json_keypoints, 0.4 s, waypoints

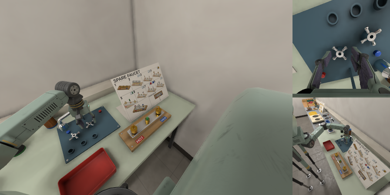R 733 -45 37, 0 1 -100, 28 96 0, 58. Base. Camera 220 -58 534, 57 -53 -63, -68 -74 0
{"arm": {"points": [733.0, -45.4, 157.3, 721.9, -82.1, 37.2, 743.7, -7.5, 37.5]}, "base": [0.0, 0.0, 0.000]}

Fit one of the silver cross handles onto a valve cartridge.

{"arm": {"points": [732.2, -45.9, 151.0, 725.3, -68.2, 30.9, 739.0, -22.6, 31.1]}, "base": [0.0, -0.1, 0.000]}
